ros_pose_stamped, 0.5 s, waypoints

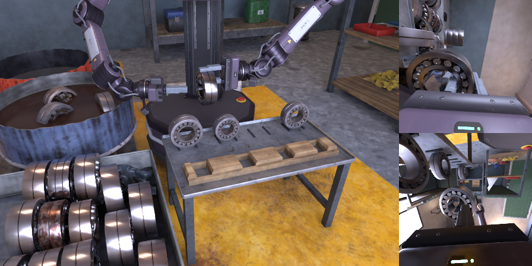R 296 8 464, -25 97 -3, -97 -25 -4, 0. L 308 77 523, 47 -88 0, 1 0 100, 32. Base. Camera 1224 264 872, -83 -18 -52, -21 98 -1
right_pose: {position: {x: 0.2963, y: 0.0081, z: 0.4639}, orientation: {x: -0.575, y: 0.427, z: 0.543, w: 0.439}}
right_gripper: {position: 0.0000}
left_pose: {position: {x: 0.3081, y: 0.0774, z: 0.5231}, orientation: {x: 0.686, y: 0.175, z: 0.169, w: 0.685}}
left_gripper: {position: 0.0317}
base: {forward: 0.0000, left: 0.0000, turn_left: 0.000}

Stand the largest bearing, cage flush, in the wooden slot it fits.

right_pose: {position: {x: 0.3231, y: 0.0115, z: 0.4254}, orientation: {x: -0.460, y: 0.561, z: 0.361, w: 0.585}}
right_gripper: {position: 0.0004}
left_pose: {position: {x: 0.4860, y: 0.1201, z: 0.4963}, orientation: {x: 0.685, y: 0.173, z: 0.172, w: 0.687}}
left_gripper: {position: 0.0003}
base: {forward: 0.0001, left: 0.0001, turn_left: 0.000}
